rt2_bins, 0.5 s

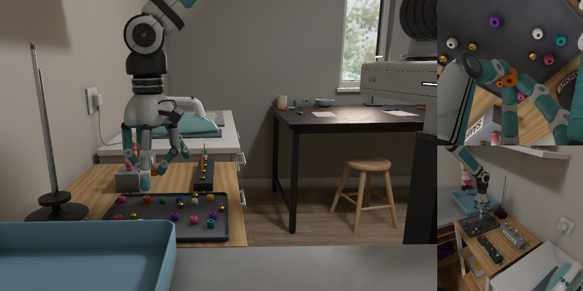R 672 23 111, 0 0 -100, 92 -40 0, 12, tips 0 -15 146, 93 -30 143, 8 11 146, -9 11 146, -100 -33 140. Base. Camera 632 669 313, -14 -96 -24, -99 15 -2

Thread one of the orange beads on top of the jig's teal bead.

0 87 31 132 128 128 113 255 128 128 128 125 129 129 128 128 128 128 128 128 134 130 131 128 128 128
